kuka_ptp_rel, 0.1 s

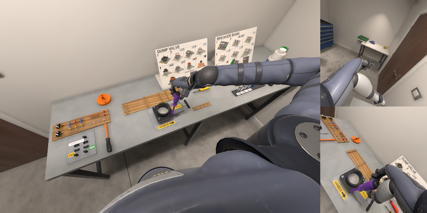R joints 83 76 -106 128 46 -44 48, 442 -259 1110, 0 0 -100, 93 37 0, 22, tips 15 26 124, 24 65 126, 6 61 125, -10 40 63, -21 40 57. L joints -1 139 22 138 -97 103 14, 398 404 1463, 74 40 -54, 48 -88 0, 96, tips 15 12 123, 21 -106 124, 4 -106 125, -13 -107 122, -28 -104 102. Torso joints 917. Base. Head -22 57. Camera 115 -26 1614, 50 -21 -84, -38 -92 0

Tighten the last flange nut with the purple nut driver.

R: GRIP(7.6)
L: PTP_REL {A1 0.05, A2 -0.04, A3 -0.03, A4 0.03, A5 -0.01, A6 0.01, A7 -0.01}
